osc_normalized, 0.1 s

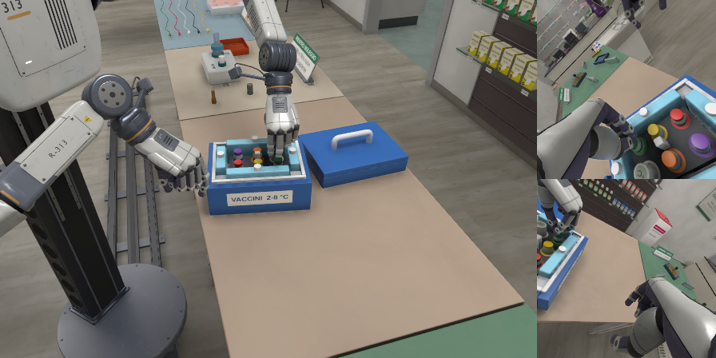R 447 -29 203, -1 0 -100, 95 32 -1, 34, tips 15 13 124, 15 81 126, 7 44 74, -10 40 66, -22 39 59. L 495 245 136, 0 0 -100, -55 83 0, 0, tips 15 -43 124, 24 -50 125, 6 -50 125, -10 -42 58, -22 -41 53. Base. Camera 892 -479 728, -38 67 -64, 87 49 -1

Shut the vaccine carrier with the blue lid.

[0.000, 0.000, 0.000, 0.000, 0.000, 0.000, 0.29, 0.000, 0.000, 0.000, 0.000, 0.000, 0.000, 0.000, 0.000, 0.000, 0.000, 0.000, 0.000, 0.000, 0.000, 0.000, 0.004, 0.001, -0.032, 0.000, 0.000, 0.000, 1.00, -0.002, 0.010, 0.006, 0.000, 0.000, 0.000, 0.000, 0.000, 0.000, -0.006, -0.005, -0.003, 0.000, 0.000, 0.000, 0.000, 0.000, 0.000]
